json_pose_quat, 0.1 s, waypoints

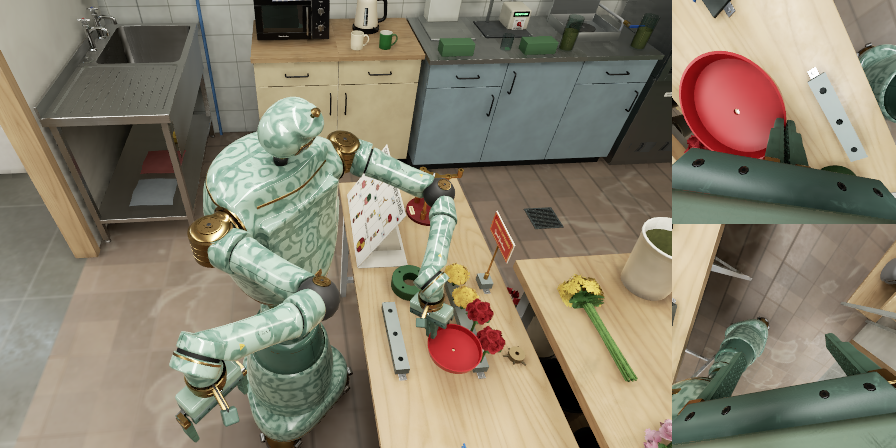R 333 -485 1241, 0 0 -100, 0 -100 0, 110. L 502 100 985, 20 -1 -98, -98 0 -20, 3. Base. Camera 736 -646 2118, -45 56 -70, 77 64 2
{"right": {"position": [0.333, -0.485, 1.241], "rotation": [0.000, -1.000, 0.000, 0.002], "gripper": 0.110}, "left": {"position": [0.502, 0.100, 0.985], "rotation": [0.068, -0.702, 0.705, -0.071], "gripper": 0.003}, "base": [0.000, 0.000, 0.000]}

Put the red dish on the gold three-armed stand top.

{"right": {"position": [0.332, -0.485, 1.241], "rotation": [0.000, -1.000, 0.000, 0.000]}, "left": {"position": [0.438, 0.164, 1.025], "rotation": [0.077, -0.794, 0.599, -0.060], "gripper": 0.000}, "base": [0.000, 0.001, 0.000]}
